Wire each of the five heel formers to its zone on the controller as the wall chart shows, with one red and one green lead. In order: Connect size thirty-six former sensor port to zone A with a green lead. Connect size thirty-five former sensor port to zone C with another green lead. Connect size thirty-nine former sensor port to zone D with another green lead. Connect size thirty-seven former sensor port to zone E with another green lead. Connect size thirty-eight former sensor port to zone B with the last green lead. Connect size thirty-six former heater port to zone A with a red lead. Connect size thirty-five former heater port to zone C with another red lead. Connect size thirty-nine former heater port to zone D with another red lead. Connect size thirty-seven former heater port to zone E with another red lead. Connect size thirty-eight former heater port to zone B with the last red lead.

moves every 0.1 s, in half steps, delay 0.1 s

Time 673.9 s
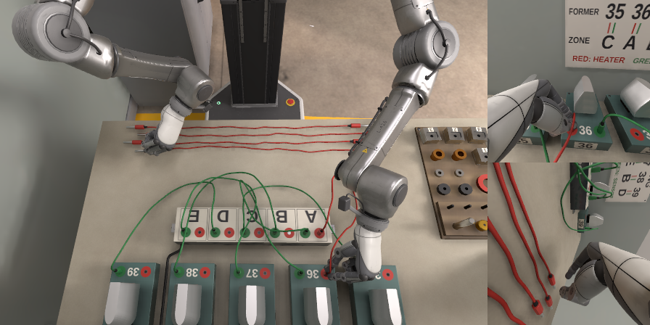C567 R418698351418558502498500400008t516533634i517568635m507547580r490544572e403603361 L539690260446581478468504595000t517459635i518442636m507452569r489454561e593638376

Lt501489497i502512496m500500502r500500502
hold
Lt501489497m500501502r500501502
hold
Lt501489497i502512496
L497516503t501494498i501507498m500500502r500500502
L497512503t500501499i500498499m500500505r500501505
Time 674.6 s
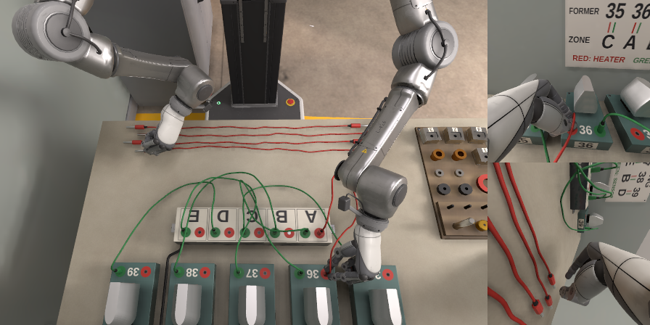C567 R418698351418558502498500400008t516533634i517568635m507547580r490544572e403603361 L539690260446581478468504595000t517459635i517442636m507453573r489455564e593638376

L497508503500500500500t499507499i499492499m500500507r500501506
L499504504498500499500t499508499i499490498r500501505
L499498504t499508500i499490499r500500503e499498498
L501488504t499506500i499495500m500500501e504490495
L512466510t500502500i500499501
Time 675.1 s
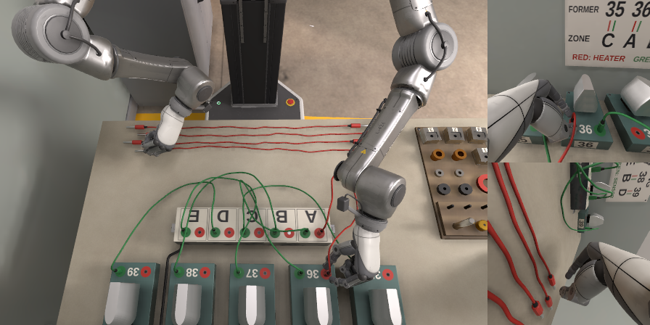C567 R418698350418558502498500400008t516533634i517568635m507547580r490544572e402603361 L539691260446581478468505595009t516467634i517432635m507453580r489457571e594638377

L524448517t500501500
L530438527502500494500
L529438537504502487500t500499500
L524444546505504476500t500498500
L520454554505506468500e544452500
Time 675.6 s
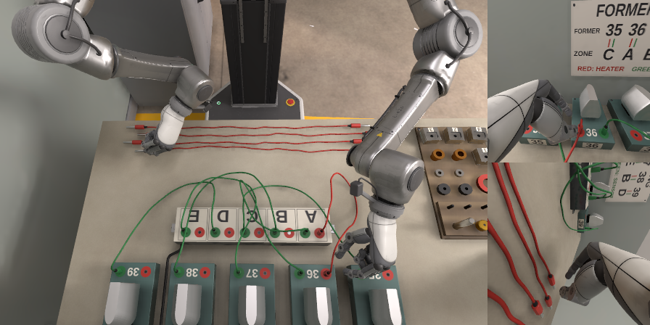C567 R418698351418558502498500400008t516533634i517568635m507547580r490544572e402603361 L545678266450584478468506595010t515468634i517432636m507453580r489456571e605632379

L518456559508506465500
L520458562508506465500
L522464567508506465500
L523470571509506463500
L523482571509506463500
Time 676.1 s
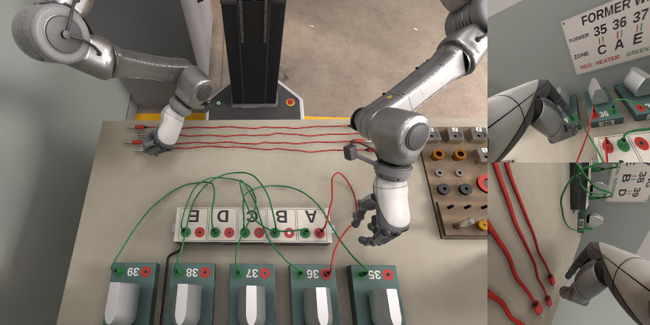C567 R418698351418558502498500400008t516533634i517568635m507547580r490544572e402603361 L553667283481597485476510596008t516467634i517432636m507453580r489456571e619618382

L522492569509506463500e516468501
L521502566509506463500e511472497
L521508564509506463500
L520518568510506463500
L523524571509506463500
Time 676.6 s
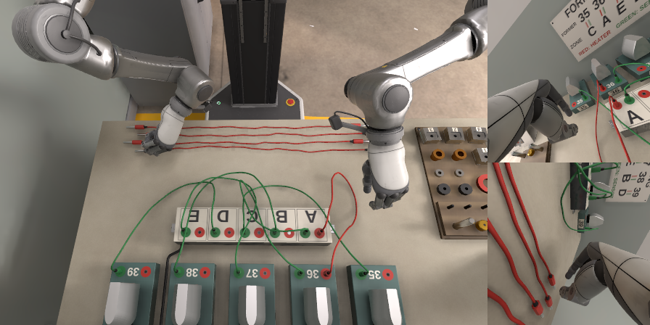C567 R418698351418558502498500400008t516533634i517568635m507547580r490544572e402603361 L560666300511599490484511598008t516467634i517432636m507453580r489456571e623613383

L525528574509506463500
L524528576509504463500
L524528576509504463500e494506498
L523528573509506463500
L521528564509506463500
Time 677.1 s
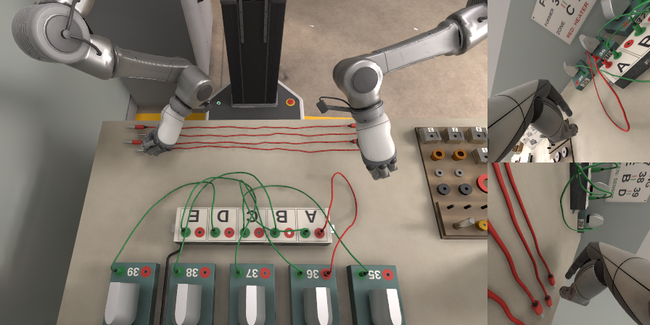C567 R418698351418558502498500400008t516533634i517568635m507547580r490544572e402603361 L569673322546589495493509599008t516467634i517432636m507453580r489456571e624615386

L517532557509504463500
L516536552508504465500
L516540552507504467500
L518550553506502473500e485530502
L520558554504502478500e489532509
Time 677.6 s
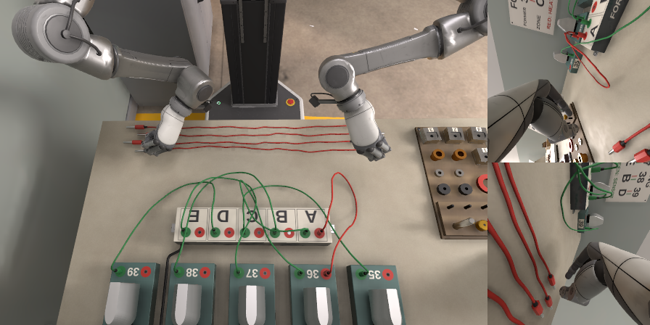C567 R418698350418558502498500400008t516533634i517568635m507547580r490544572e402603361 L575682337571570498500504600008t516467634i517432636m507453580r489456571e621623386

L516558546503502482500e489532509
L515554535502502484500
L509546526504502487500
L507538521503502490500
L503520511
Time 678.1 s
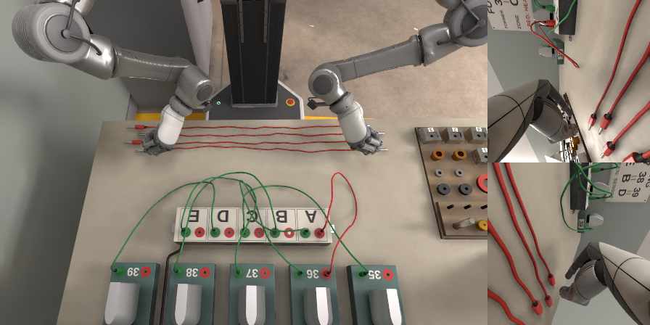C567 R418698351418558502498500400008t516533634i517568635m507547580r490544572e402603361 L580697346581558498502501600008t516467634i517432636m507453580r489456571e618631389

L501504504501500498500
L499498502
hold
L499502502
L500514500
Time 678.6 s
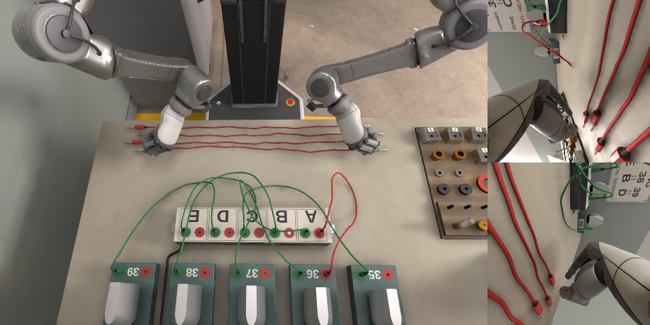C567 R418698351418558502498500400008t516533634i517568635m507547580r490544572e402603361 L580698347582557498502500600008t516467634i517432636m507453580r489456571e617631389

R499502502 L501526496
R499514502500492500500 L501530498501500502500
R501528504499486502500 L500528500
R501532504500490500500 L500516492e490502493
R499528502500496500500 L498504485
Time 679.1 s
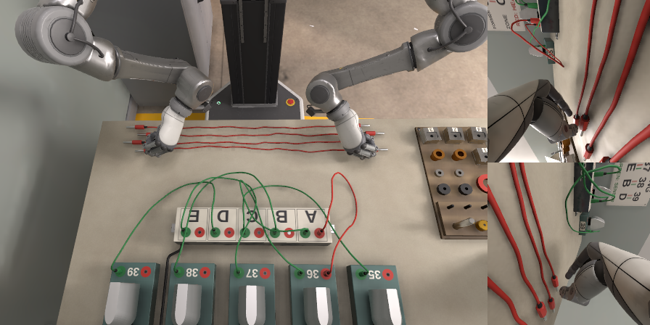C567 R419703351418557497504500400008t516533634i517568635m507547580r490544572e404607362 L581706346582558499502499600008t516467634i517432636m507453580r489456571e615634390

R499518498 L498498485
R499508496 L500500492
R501502496e507496496 L501502498
R500504500 L499506502
R499508502 L499508502
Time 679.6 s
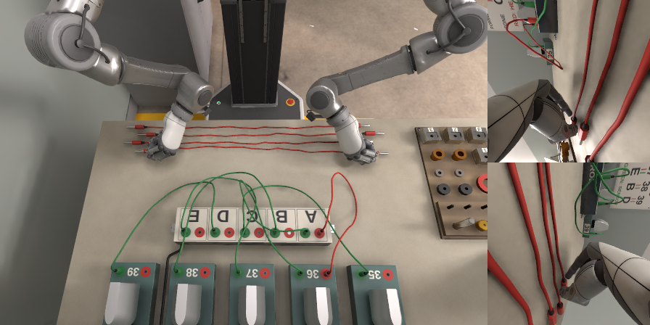C567 R419706349418557496505500400008t516533634i517568635m507547580r490544572e405608362 L580707343581558499502500600008t516467634i517432636m507453580r489456571e614634389

R499508504 L499508502
R499506502 L499508502500500500500
hold
R499506502501500498500i500499500
hold
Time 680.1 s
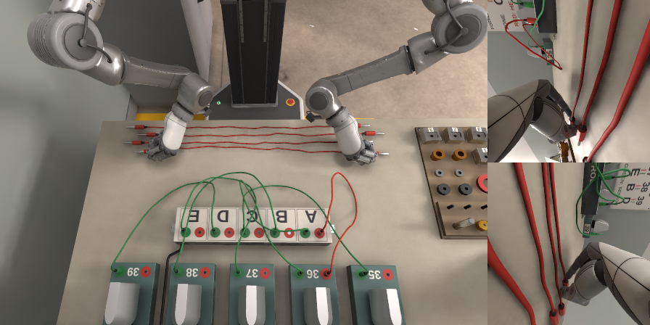C567 R419707350418557496505500400008t516533634i516568635m507547580r490544572e406609362 L580707343582557498502500600008t516467634i516432635m507453580r489456571e614634388

Rt500501500i500498500 Li500501500
Rt501504500i501495500 L501506504t501496500i501505500
R499504504
Rt501505500i501494500 L501506504i501506500
Rt501506500i501492500 L501506504t501494500i501507500
Ri501491499 Li501508499
R497504503t501507500i501489499 L501504504t501494500i501510499
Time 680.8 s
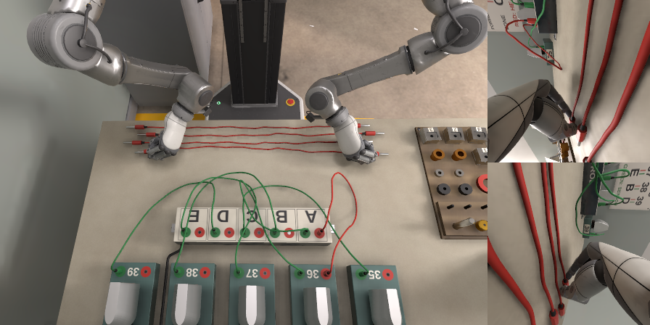C567 R419707350418557496505499400006t516535635i516566637m507547580r490544572e406609362 L580707343582557498502501600005t516465635i516434637m507453580r489456571e614634389

R501490504t502508499i502490498 L498490506t501493499i501510498
R505476504t501506498i501492498 L494476505t501495499i501507498
R507462504t501510496i502490496m500500499r500500498 L491462504t501490497i502509497m500500498r500500498
R509460507t501510496m500500496r500500497e500472492 L490460505t501490497m500500496r500500497e501484488
R505474504t501509497i501492497r500500497 L494474505t501492497i501508497r500500497
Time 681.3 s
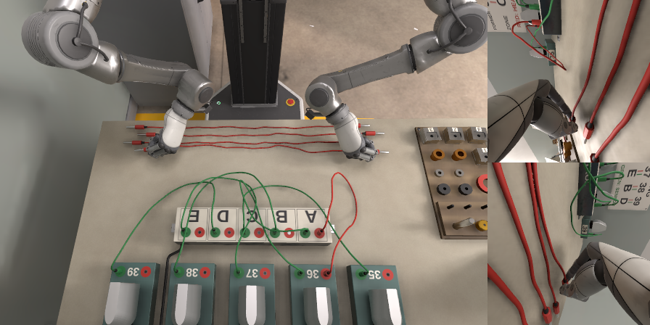C567 R420702350418557496505500400002t516536635i517562637m507547580r490544571e404606361 L579703344581558498502500600002t516464635i517438637m507453580r489456571e615633388

Rm500500497r500500497 Lt501493498m500500497r500500497
Rt501508498i501491498m500500497r500500497 Lm500500497r500500497
Rt501508498m500500497r500500497 Lt501492498m500500497
Lt501492498m500500497r500499498
Rm500500498r500501498
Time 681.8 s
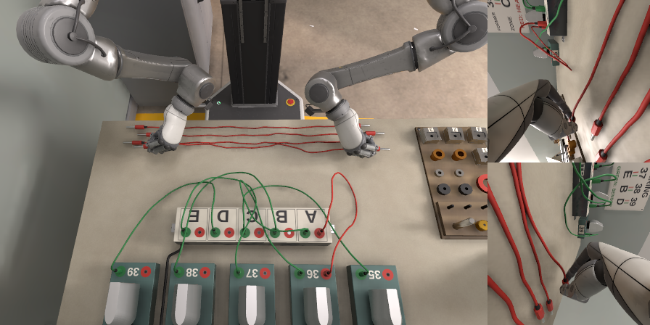C567 R421699350418557496505500400002t516537635i517562637m507547574r490544566e405604361 L579700344582558498502500600002t516464635i517438636m507453574r489456566e615631387

R505488497501498496500t501512497i502488496m500500498 L498486493499500504500t502489497i502511497m500500498r500499498
R517466486501498488500t501512497i502487496m500500497r500501498 L498464479499498512500t502488497m500500497r500499497
R528444475504498478500t501513497m500500497r500501497 L500440465496496522500t502488496m500500497
R539430467506496473500t501513497e471416500 L503424455494494529500t502488496i502512496m500499497r500499497e534444497
R545424461506494471500t501514496i502487495m500501498r499501498e472410502 L501418444495494532500t502489497r500499498e535436495
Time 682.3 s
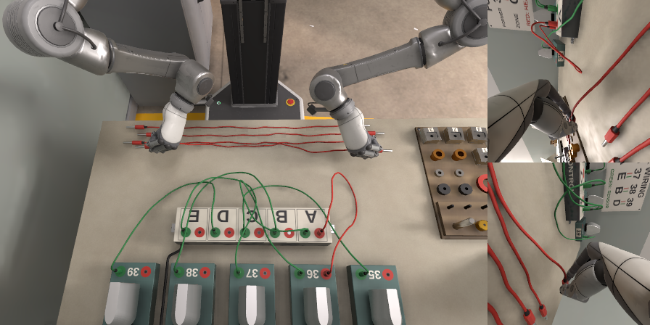C567 R425691346425566496507502400002t516537635i517562637m507548570r490545562e400591360 L578691338574567499500502600002t516463635i517438637m507452570r489454562e621623387

R550424456507496469500t501513496i502486495m500501498e461428514 L502420436495494532500t501489497m500499498e528440496
R553432453507496469500t502515495i503484494e457454521 L501430432495494532500e523448498
R554442451504496470500t501513496i502486495r500501499 L500444434494496534500e518458501
R549456454504494470500t502515495i503484494 L501458440493496533500t502486496i502513495e517466505
R543468458507494467500t502517494i503482493 L505470447493494533500t502484495i502515494
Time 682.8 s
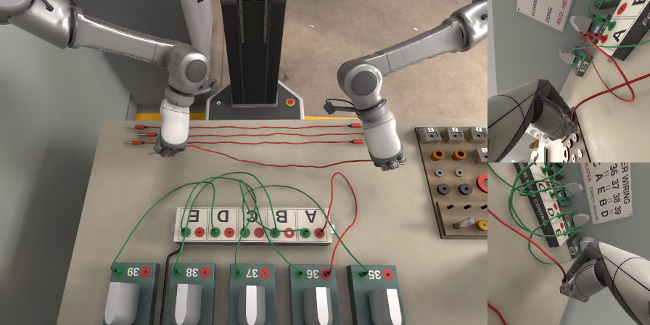C567 R441674333447585498512505401002t516537635i517562636m507549568r489547561e392576364 L577674320550587499493505600002t516463635i518438636m507451568r489454561e628610387

R543476460508494465500t502519494i503481493 L504476451493494533500t502482494i502517493
R543482458506494464500t503521493i504479492 L502480449493494533500t503480494i503519493
R549484454506496464500t503523492i504477491 L502484442494494536500t503478492i504521492
R554488451506496464500t503522492 L503486438494494536500t503478492i504522491
R554490449506494464500t502522492i500476490e502510499 L504488437492494535500t503479492
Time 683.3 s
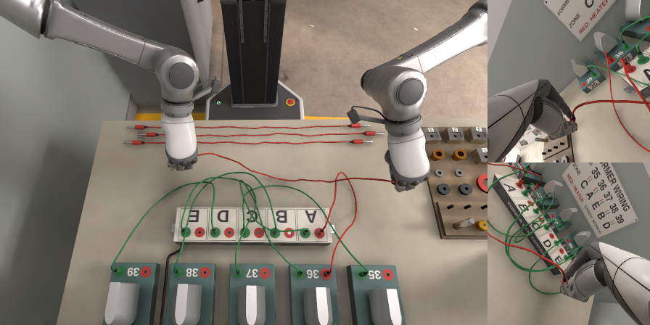C567 R455669321476597502519507402001t516538635i523562637m507549568r489547560e387574367 L577668304520598496485507599001t516462635i519438637m507451568r489454561e630607389

R554490449506494464500t503522492e503510497 L504490437492494535500t503479492
R557488448507496462500e508520494 L504490437493494533500
R557490448507496462500e513524491 L502488434493494533500e487504486
R555492447506494464500e516524488 L502490434492494535500
R555492447506494464500e521524485 L502492436494494536500
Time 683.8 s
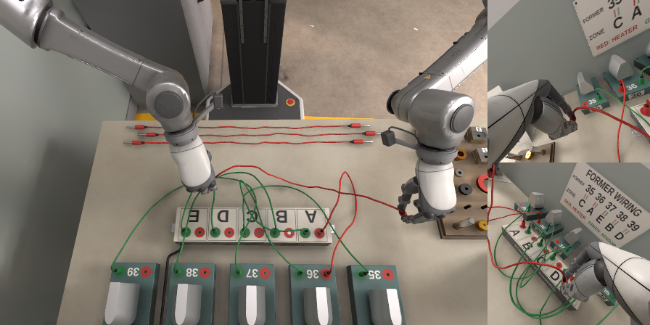C567 R473666306509599509527506404001t516538635i521562637m507549568r489547560e390577365 L576665285488599491477506597001t517462634i520438637m507451568r489454561e628607387

R556494450506496464500e528528481 L503494440494494534500
R554496449506496464500e536526477 L501494444493494533500
R551500452506496466500e544524477 L500504448493494531500
R543508458504496470500t506522492e545522480 L502522449494494527500
R535524464504498472500t506522492e555518476 L501538454495496524500
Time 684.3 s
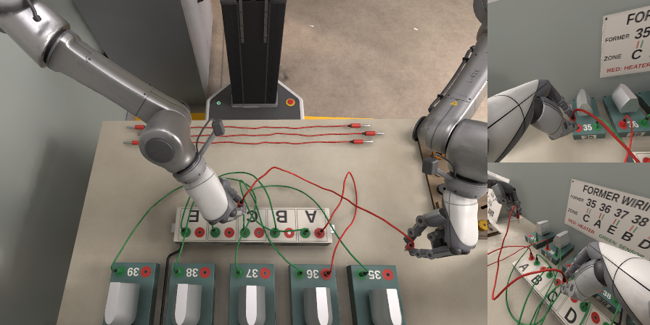C567 R489664292539591517533503406001t516538635i521562637m507549568r489547560e400581360 L576665268458589485471502596001t517462634i520438637m507451568r489454561e623611383

R528548468505498476500t506522492e575512472 L498556464494496519500
R520554473503498482500t507522492 L499560475496496513500
R513552483501500490500t507522492 L499558487498498508500
R506544495499502496500t507522492 L499550498t505479492
R499536504t507522492 L498538501500498500500t506479492
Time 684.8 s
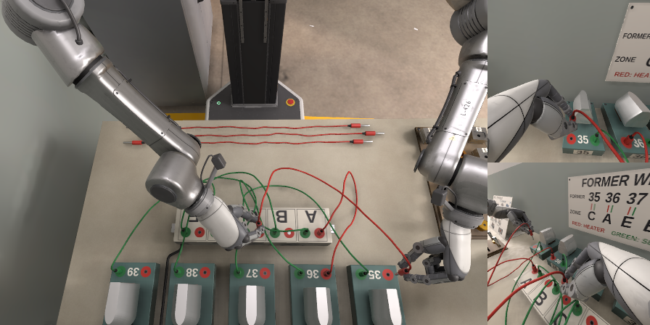C567 R496675284553582521536501407001t516538635i521562637m507549568r489547560e414583355 L576677260446582482469500595001t517462634i520438637m507451568r489454561e615618379

R494526507t507519493i500479491 L494524505t506482494i501520492
Rt506513496i499485495 L496510505t505488497i499514495
Rt505511497i500487496 Lt505490497i500512496
Rt506512496i502488496 Lt505489497i501512496
Rt505512497 Lt505489497
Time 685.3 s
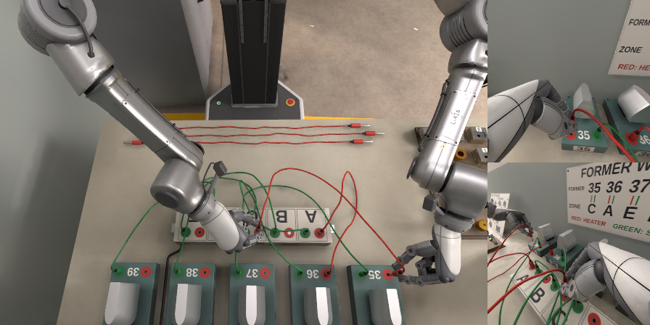C567 R496681284553582520535500406002t516537635i517562637m507549568r489547560e415589355 L576683259446582482468500595002t516463635i517438636m507451568r489454561e613622379

Rt505512497 Lt505489496
Rt506512497 Lt505489497
R497498510t506512496 L494496505t505488497
R499498512t506512496 L494496505t505488497
Rt506512496 Lt505488497
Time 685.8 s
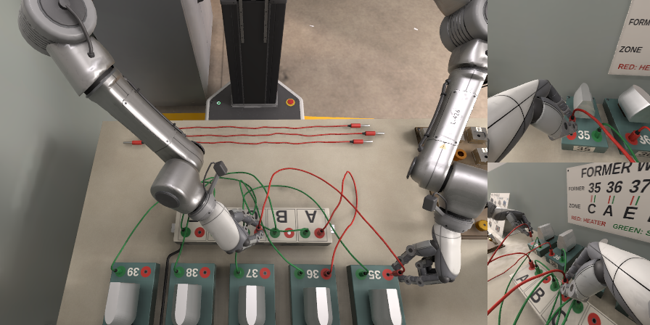C567 R496681284553582520535500406002t516537635i517562637m507549568r489547560e414589355 L576683259446582482468500595002t516463635i517438636m507451568r489454561e613622379

Rt506512497 Lt505488497
Rt505512497 L497496503t505488497
Rt505512497 Lt506488496i502511496
R500500506501500498500t506512497 L499498504t506488496
R500502506499500498500t506512497 L499500502501500502500t505489496
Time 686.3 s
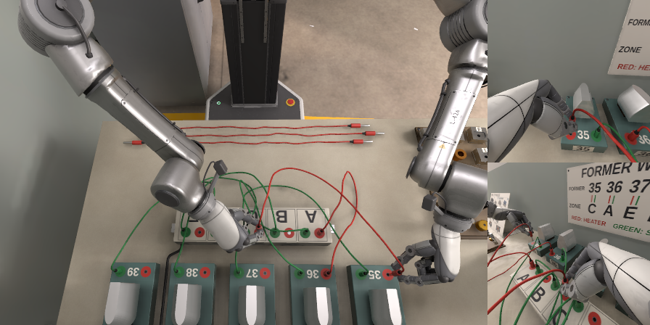C567 R496681284553582520535500406002t516537635i517562637m507549568r489547560e415589355 L575683259446582482468500595002t516462635i517438636m507451568r489454561e613622379

R500502506499500498500t506512496 L499502502503500505500t505489497
R498504506499500498500t506512496 L499502504503500505500t505489497
R501504504t506512497 L499506504t505489497
R500506506t505512497 L499508504t505489497
R500506508t501512497i502487496 L499508504t505489497
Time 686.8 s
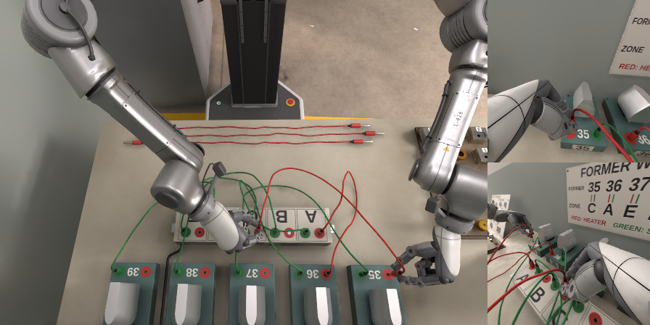C567 R496682284555581520535499406002t516537635i517562637m507549568r489547560e415591355 L576685259443580483468497595002t516462634i517438636m507451568r489454561e612621378

R500508508 L499508504t505489497
R500508506 L497508503t505489497
R498508506 L496506505t505489497
R498506506 L496506505t505489497
R498506508 L497504503t505489497
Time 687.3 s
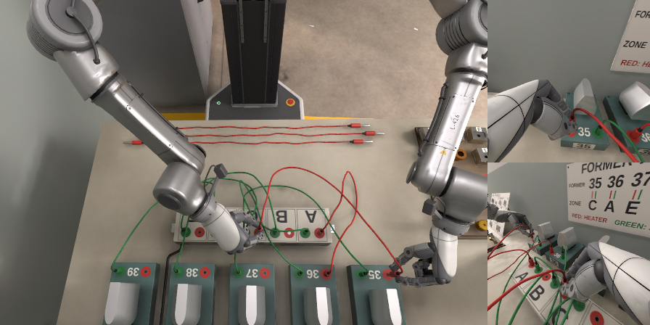C567 R496685284555581520535499406002t516537635i517562637m507549568r489547560e416593355 L576688259443581483468497595002t516462634i517438636m507451568r489454561e611623377

R498504508 L497502503t505489497
Lt505489497
R500500506 Lt505489497
Lt505489497
Lt505489497
